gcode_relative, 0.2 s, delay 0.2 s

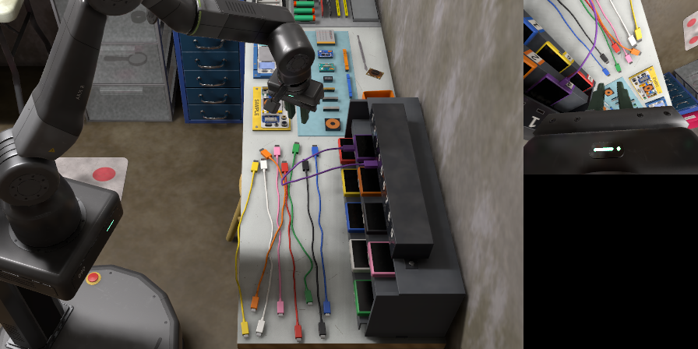R 516 370 185, 4 23 -97, -99 17 0, 22. Camera 757 -610 1158, -21 62 -76, 95 32 0

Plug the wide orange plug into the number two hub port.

G91 G1 X-15.3 Y3.9 Z-13.1 A-0.1 B0.4 C7.9 S22.3
